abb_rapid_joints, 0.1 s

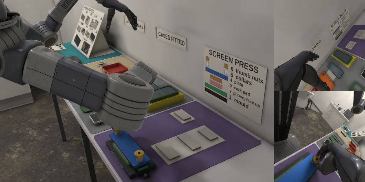R joints 43 71 -107 91 107 -60 -76, 379 -72 69, 0 1 -100, -41 91 1, 12, tips 10 33 123, 23 65 125, 6 56 122, -10 43 56, -22 42 51. L joints 45 67 -45 92 56 -95 6, 557 252 311, 0 -1 -100, -95 31 0, 96, tips 15 12 123, 21 -106 124, 4 -106 125, -13 -107 122, -28 -104 102. Torso joints 665. Base. Camera 107 -877 610, 36 82 -44, 89 -44 -9
T_ROB_R: MoveAbsJ [42.6,70.8,-106.5,90.7,107.2,-59.9,-75.9], vmax, fine, tool0;
T_ROB_R: g_MoveTo 12.4;
T_ROB_R: Set_thumb [10.3,33.2,123.0];
T_ROB_R: Set_index [23.2,64.9,125.1];
T_ROB_R: Set_middle [5.7,56.3,122.1];
T_ROB_R: Set_ring [-9.9,42.5,55.9];
T_ROB_R: Set_little [-21.9,42.1,50.7];
T_ROB_L: MoveAbsJ [45.2,66.8,-44.6,92.4,56.0,-94.9,5.8], vmax, fine, tool0;
T_ROB_L: g_MoveTo 96.0;
T_ROB_L: Set_thumb [15.0,12.0,123.1];
T_ROB_L: Set_index [21.1,-105.6,124.2];
T_ROB_L: Set_middle [4.0,-106.2,125.3];
T_ROB_L: Set_ring [-12.6,-106.9,121.5];
T_ROB_L: Set_little [-28.2,-104.4,102.2];
Set_torso [665.1];
Set_base [0.0,0.0,0.0];

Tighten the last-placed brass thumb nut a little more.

T_ROB_R: MoveAbsJ [43.1,70.9,-107.0,91.7,106.9,-59.9,-75.5], vmax, fine, tool0;
T_ROB_R: g_MoveTo 0.0;
T_ROB_R: Set_thumb [18.3,44.2,119.9];
T_ROB_R: Set_index [22.2,56.9,123.1];
T_ROB_R: Set_middle [5.7,56.3,121.1];
T_ROB_R: Set_ring [-10.6,42.4,56.0];
T_ROB_R: Set_little [-21.3,41.3,51.4];
T_ROB_L: MoveAbsJ [45.3,66.8,-44.6,92.8,56.1,-95.1,6.0], vmax, fine, tool0;
Set_base [-0.1,-0.1,0.0];
